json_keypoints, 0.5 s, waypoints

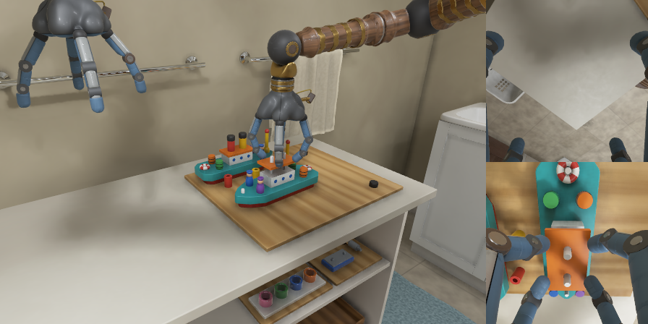R 571 -35 132, 0 0 -100, -76 65 1, 68, tips 0 -43 179, 46 3 179, 3 45 179, -45 -3 179. L 639 414 348, 0 0 -100, 0 -100 0, 195, tips 0 110 179, 110 0 179, 0 -110 179, -110 0 179. Camera -105 504 501, 77 -48 -42, -53 -85 0
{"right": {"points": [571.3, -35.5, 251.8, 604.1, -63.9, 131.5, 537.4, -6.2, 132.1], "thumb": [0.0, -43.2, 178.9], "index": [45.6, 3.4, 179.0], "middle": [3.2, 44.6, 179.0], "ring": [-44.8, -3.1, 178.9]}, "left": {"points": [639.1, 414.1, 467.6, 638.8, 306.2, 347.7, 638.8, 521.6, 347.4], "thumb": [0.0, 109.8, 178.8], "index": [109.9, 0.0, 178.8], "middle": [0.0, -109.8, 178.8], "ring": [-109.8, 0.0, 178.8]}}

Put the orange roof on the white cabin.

{"right": {"points": [570.9, -34.9, 226.8, 598.9, -58.8, 106.9, 543.5, -11.0, 106.7], "thumb": [0.0, -38.5, 177.3], "index": [38.8, 0.2, 177.1], "middle": [-0.2, 36.6, 176.6], "ring": [-37.0, 0.5, 176.5]}, "left": {"points": [639.2, 414.3, 467.5, 639.1, 306.5, 347.6, 638.8, 521.9, 347.3]}}
